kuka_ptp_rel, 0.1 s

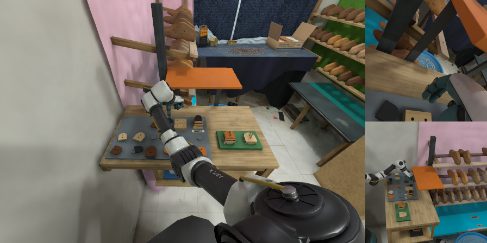R joints 45 1 65 -29 -87 51, 622 -327 105, 0 0 -100, 55 -83 0, 64, tips 15 7 124, 24 86 125, 7 86 125, -10 41 66, -22 39 59. Torso joints 457. Base. Head -31 44. Camera 63 -47 624, 62 -38 -69, -52 -85 0

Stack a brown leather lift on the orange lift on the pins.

SET_base({forward 0.0, left 0.0, turn_left 2.48})
